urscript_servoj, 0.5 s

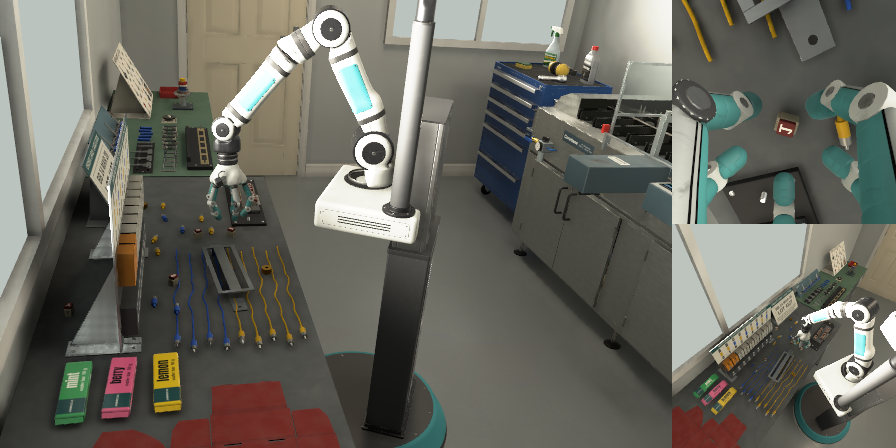R joints -15 18 125 11 41 53, 441 140 85, -10 11 -99, 69 -71 -14, 63, tips 0 -39 147, 37 -12 146, 23 32 147, -23 32 146, -37 -12 146. Torso joints 693. Base. Camera -221 1751 883, 19 -89 -42, -97 -24 8
servoj([-0.2697, 0.3116, 2.1862, 0.1962, 0.7182, 0.9194])
rq_move(154)
set_thumb([0.000, -0.039, 0.147])
set_index([0.037, -0.012, 0.146])
set_middle([0.023, 0.032, 0.147])
set_ring([-0.023, 0.032, 0.146])
set_little([-0.037, -0.012, 0.146])
set_torso([0.693])
set_base([0.000, 0.000, 0.0000])

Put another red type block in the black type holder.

servoj([-0.2989, 0.3233, 2.1669, 0.0457, 0.7596, 0.2097])
rq_move(153)
set_little([-0.038, -0.012, 0.146])
set_base([0.000, 0.000, -0.0001])
